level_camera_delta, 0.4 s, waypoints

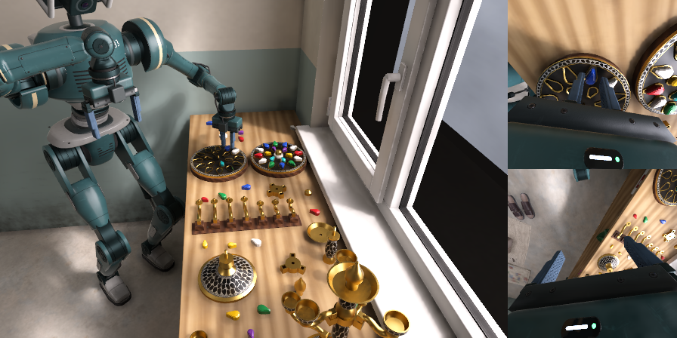R -350 445 831, 0 100 0, 65 0 76, 110. L -101 760 1259, 0 100 0, 92 0 -39, 28. Base. Camera 1505, 0 57 82, 100 0 0

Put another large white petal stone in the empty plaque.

R500500500 L613484607505456488505 B500500500
